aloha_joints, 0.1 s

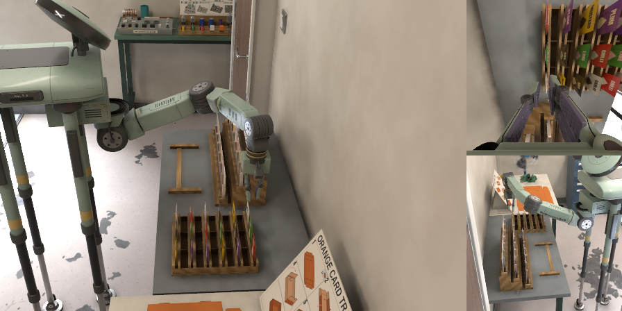R joints 3 112 87 76 69 98 19, 641 -398 173, 0 0 -100, -99 17 0, 16. Torso joints 608. Base. Camera 222 -1566 1108, 24 81 -54, 97 -26 4
[0.054, 1.961, 1.520, 1.328, 1.199, 1.713, 0.324, 0.13, 0.608, 0.000, 0.000, 0.000]

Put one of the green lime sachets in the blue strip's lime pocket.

[0.145, 1.923, 1.563, 1.290, 1.234, 1.669, 0.289, 0.13, 0.608, 0.000, 0.000, 0.000]
